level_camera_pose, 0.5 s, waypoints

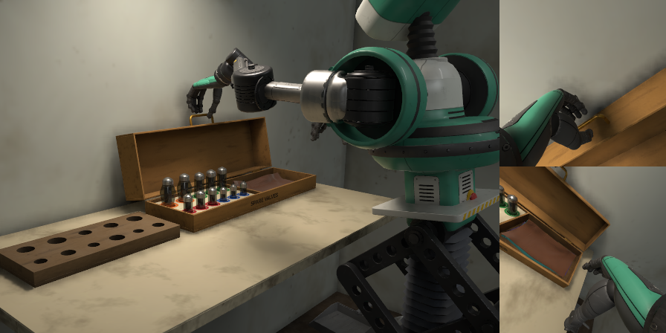R 266 247 1594, -1 100 0, -78 -1 62, 96, tips 15 -12 123, 21 103 125, 4 106 125, -13 107 121, -28 102 104. L -141 163 1569, -21 96 16, 75 27 -60, 30, tips 15 -24 125, 21 -69 125, 4 -69 125, -12 -70 122, -28 -72 109. Base. Camera 1209, 0 21 98, 100 -2 0
R566562648499600500422499562096t500500500i500500500m500500500r500500500l500500500 L465541642479596516575527440030t500500500i500500500m500500500r500500500l500500500 B500500500

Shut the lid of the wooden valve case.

R584558654500600500421499561096i500503499l499503498 L464544643479596516575527440030t500500499
